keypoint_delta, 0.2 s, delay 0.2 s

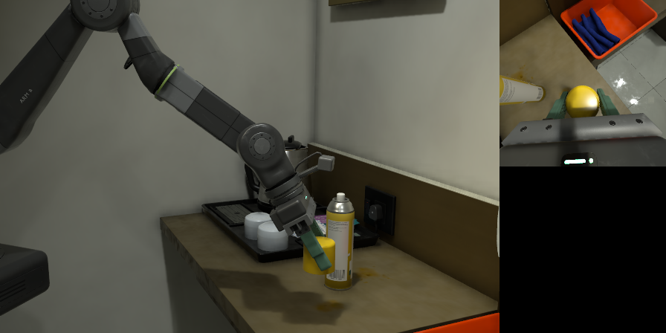R 129 355 915, 50 86 -9, -17 0 -99, 54. Camera 476, 0 21 98, 100 0 0

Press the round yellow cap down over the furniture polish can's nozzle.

R508413521501500491498501500
